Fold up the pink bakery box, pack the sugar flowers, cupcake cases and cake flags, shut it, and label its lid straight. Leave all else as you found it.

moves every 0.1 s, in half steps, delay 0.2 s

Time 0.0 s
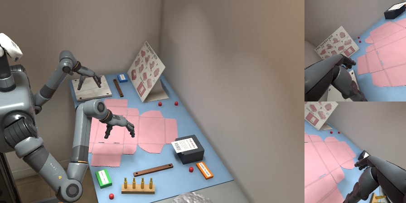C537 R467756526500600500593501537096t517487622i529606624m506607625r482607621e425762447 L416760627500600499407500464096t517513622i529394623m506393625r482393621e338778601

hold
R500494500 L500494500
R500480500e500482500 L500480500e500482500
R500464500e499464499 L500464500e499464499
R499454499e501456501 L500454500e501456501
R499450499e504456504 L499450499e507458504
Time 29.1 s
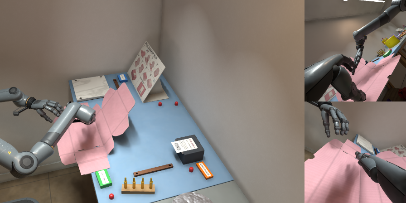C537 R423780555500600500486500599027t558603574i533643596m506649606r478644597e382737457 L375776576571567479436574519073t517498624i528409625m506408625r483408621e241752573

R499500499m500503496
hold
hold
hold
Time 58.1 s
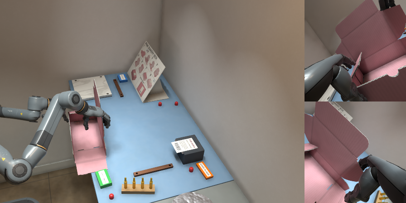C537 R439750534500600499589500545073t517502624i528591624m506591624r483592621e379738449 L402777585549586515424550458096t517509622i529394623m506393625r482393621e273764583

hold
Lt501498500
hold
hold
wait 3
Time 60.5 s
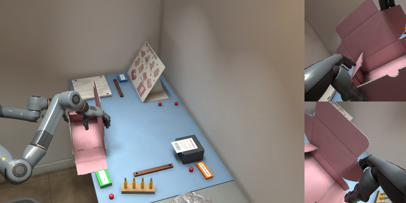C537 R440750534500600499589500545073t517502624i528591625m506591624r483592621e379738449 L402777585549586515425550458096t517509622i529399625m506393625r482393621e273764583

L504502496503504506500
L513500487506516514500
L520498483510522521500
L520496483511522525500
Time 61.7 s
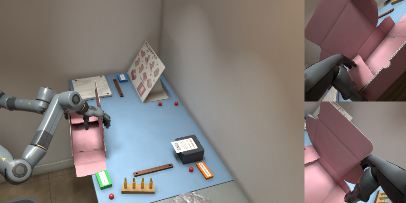C537 R440750534500600500589500545073t517502624i528592625m506591624r483592621e379738449 L405777581511596527402515486096t517511622i528402625m506393625r482393621e295762594

L503490514504526524500i500502500
Ri500499500 L506494514503528520500i500501500
L506498517500532514500
L507500518497534509500
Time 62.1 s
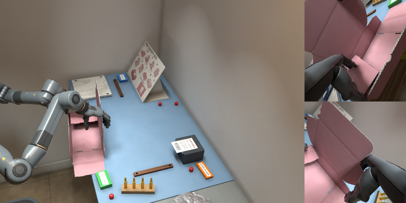C537 R439750534500600499589500545073t517502624i528592625m506591624r483592621e379738449 L405775584500595530400498506096t517512622i528404626m506393625r482393621e302759600

L507500518494534503500m500501500r500501500
L506500520494534500500
L506502520494536500500t500499501r500501500
L509504517493536501500
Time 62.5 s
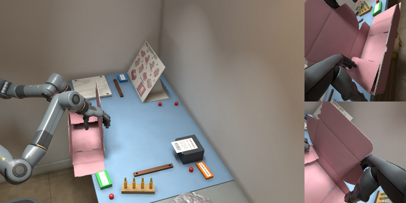C537 R439750534500600499589500545073t517502624i528591625m506591624r483592621e379738449 L407774587502596528406493532096t517512622i528403626m506393625r482394621e303755606

L511506517490534499500t500498501i500502500m500502500r500501500
L511508514486532497500
L511510514484530496500t499498501i500497500m500499500r500502500
L513512513483530494500i501494499m500502499
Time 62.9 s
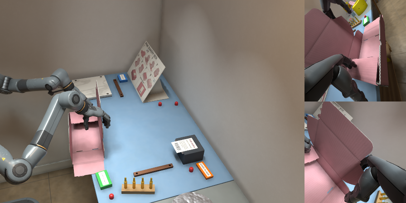C537 R439750534500600499589500545073t517502624i528591625m506591624r483592621e379738449 L409775591510598519418497557095t517511623i528404626m506395625r482395621e302752612

L513512513483532494500i500495499m500499500r500502500
L514512511483532494500t500495501i500501500m500502500r500502500
L514510508486530497500t500486503i499508501m500504501r500504500
Ri500501500 L511510506489526500500t501476504i499513501m500508501
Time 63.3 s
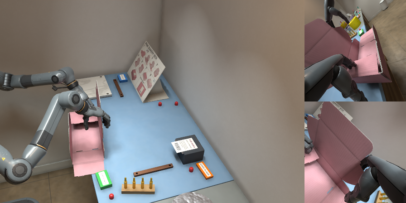C537 R439750534500600499589500545073t517502624i528591625m506591624r483592621e379738449 L412777593517599503434509575095t517509623i528401626m506395625r482397621e303749616

L509508503492522503500t501478503i499512500m500508500r500505500
L508506497493520504500t501473500i499514499m500508500
L507504496494520506500t500487500i500507498m500504500r500505500
L507504496494520506500t500486498i500509498m500506500
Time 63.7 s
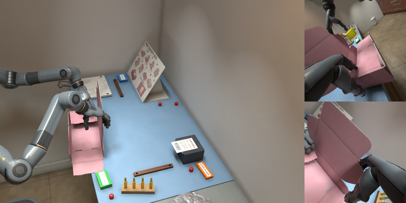C537 R439750534500600499589500545073t517502624i528592625m506591624r483592621e379738449 L414778593516598491450516585062t517487627i527413628m506403625r483402621e309746617

L507506496493520504500t501491497i500507499m500506500r501506500
L508506494493520504500t501489496i500508498
L510504496494520506500t500493497i500506499
L510502496496520504500t500504499i500501499r500502500
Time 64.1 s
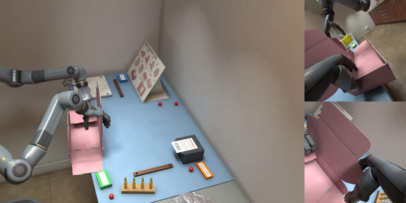C537 R439750534500600499589500545073t517502624i528592625m506591624r483592621e379738449 L416779592510598483464520591041t518473625i526421626m506411625r483408621e318742617

L507502496494516503500t499517500i501494500r500503500
Lt499521499i501491499m500500499
L499502499500502500500t499518499i501490500
Lt499509499i501493499
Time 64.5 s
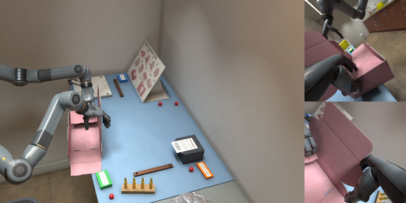C537 R440750534500600499589500545073t517502624i528592625m506591624r483592621e379738449 L417780591506597478474523594050t518481624i527419625m506412625r484411621e324740615

Li500497500
Li500501500m500501500
hold
L497500503
L496500501m500501501
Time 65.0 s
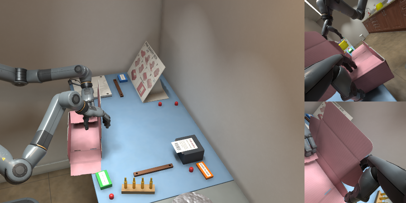C537 R439750534500600499589500545073t517502624i528592625m506591624r483592621e379738449 L417780591506597478474522594066t517494623i527411624m506412624r484412621e324740615

hold
Lm500502501
hold
hold
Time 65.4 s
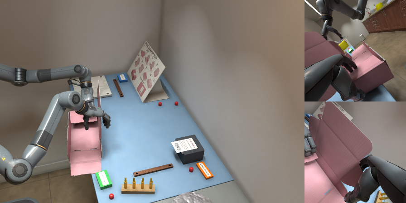C537 R439750534500600499589500545073t517502624i528592625m506591624r483592621e379738449 L417779591506597478474522594066t517494623i527412625m506412625r484412621e323740615

L500508494506506503500t500498500i500501500m500501499r500503500
L503514489509512503500t501492500i500505500m500502499r501506500
L504514487509512503500
R503502494500502500500 L504514490510510504500t500494500
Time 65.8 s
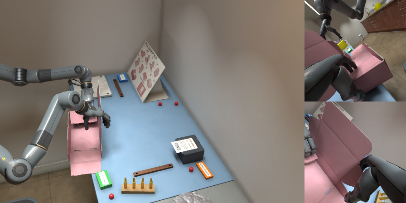C537 R439750534500600499589500545073t517502624i528592625m506591624r483592621e379738449 L417780590505598481477520595065t517494623i527413625m506412624r484413621e324739615

R511514472500512500500 L501514496511506503500t500494500i500504500m500504500r500504500
R518526448500522500500 L500512500510502501500t500495500i500504500m500504500r500504500
R519520429501518499500i500499500e479504453 L499510501508500500500t500495500i500504500m500504500r500505500
R512506422 L500510503508500500500t500496500i500504500m500504500r500504500
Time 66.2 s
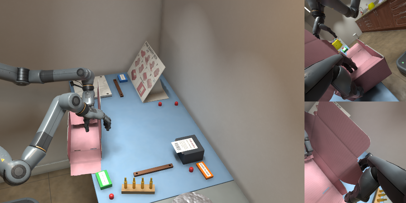C537 R441753530500600499592500540073t517502624i528592625m506591624r483592621e378738448 L417783589502599487483513598052t517485623i527418624m506415624r484419621e328738614

R488502429 L500510503507500501500t500496500i500504500m500504500r500504500
R463502446 L500510503507500501500i500504500r500504500
R439504465499500501500 L499510507507498501500t500496499i500504500m500503500
R425506488500500500500t500502500i500497500m500497500r500497500 L499508507507498501500t500496499i500504500m500503500r500503500
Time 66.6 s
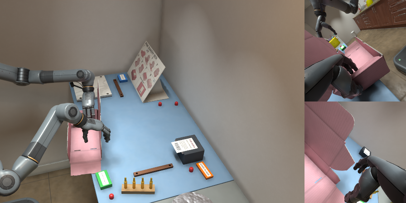C537 R439754513501600500594499535073t517502624i528591625m506591624r483592621e370740434 L417785589501600493483507598043t517481623i526422624m506420624r485424621e328738614

R431510527503498489500t500505500i500495500m500495500r500495500 L499508507t500496499i500504500m500503500
R440514567508496477500m500495500 L499508507504500501500t500497500i500504500m500503500
R442516584511494472500t500505500i500495500m500495500r500495500 L500508508504500501500r500502499
R444516588513494470500t500504500i500495500m500495500r500495500 L500504508503500500500t500498500i500503500m500502500
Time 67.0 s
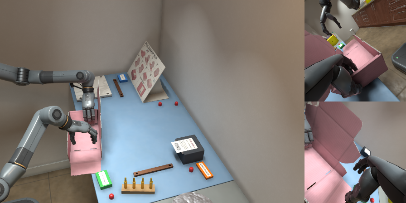C537 R425756518510599503593490536065t517506624i527587625m506587624r484588621e362745431 L417787591500600497482503598036t517477623i526425624m506424624r485427621e328738614

R444516585514494472500t500504500i500495500m500495500r500495500 L499502507t500497500i500503500m500502500
R445514584513494473500t500504500i500495500m500495500r500495500e482528533 L499502504503500500500i500503500m500502500
R448516587511494472500t500504500i500495500m500495500r500495500e487524538 L499502504i500503500m500502500
R454516589513494473500t500504500i500495500m500495500r500495500e489526548 L500500506t500496500i500505500m500503500
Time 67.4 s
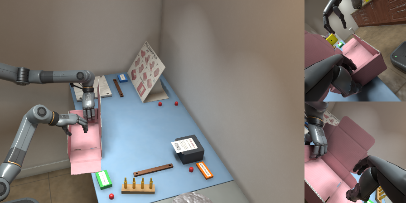C537 R415759534528595512588469537056t517509624i527582625m506582625r484583621e358750436 L417787592500600498482502598032t517475623i526427624m506426624r485428620e328738614

R464516594510496479500t500504500i500495500m500495500r500495500e495524559 Lt500495499
R474514595508496483500t500504500i500495500m500495500r500495500e503520571 Lt500493499i500506499m500503500
R482514598507498484500t500504500i500495500m500495500r500495500e506514576 L500502500t501492498i499507498m500504499
R488514595507500487500t500504500i500495500m500495500r500495500e506508582 Lt501491498i499507498
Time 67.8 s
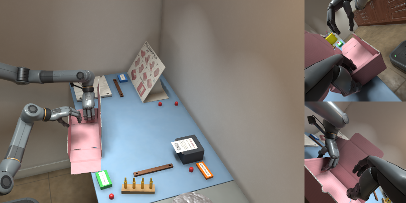C537 R406762555545587520579451537046t517514624i526576625m506576625r485577621e356756447 L416787593500600499482501598029t517474623i526429625m506428624r485428620e328737615

R489512596507500487500t500504500i500495500m500495500r500495500e506502582 Lt501490498i499507499m500504499
R488514598507498487500t500505500i500495500m500495500r500495500e505498583 Lt501491498i499507499r500501500
R488514598506498489500t500505500i500495500m500495500r500495500e502492583 Lt501491498i499507499m500503500
R488512589507500490500t500505500i500495500m500495500r500495500e500488579 Lt501490497i499508498m500504499
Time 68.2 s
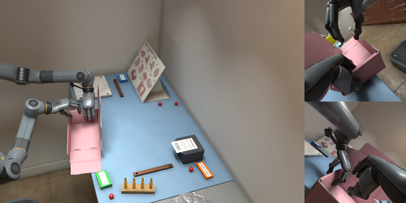C537 R404765577554581524573441535035t517518624i526570625m506570625r485571621e357758465 L416787593500600499482501598021t517469622i525432624m506431624r485428620e328737615

R493506555t500505500i500495500m500495500r500495500 Lt501488497i499509498r500501500
R497502517501498499500t500505500i500495500m500495500r500495500 Lt502487497i499510498m500505499r500501500
Rt500505500i500495500m500495500r500495500 Lt502486496
Rt500505500i499495500m500495500r500495500 Lt502485495i499511497m500506499r500502500
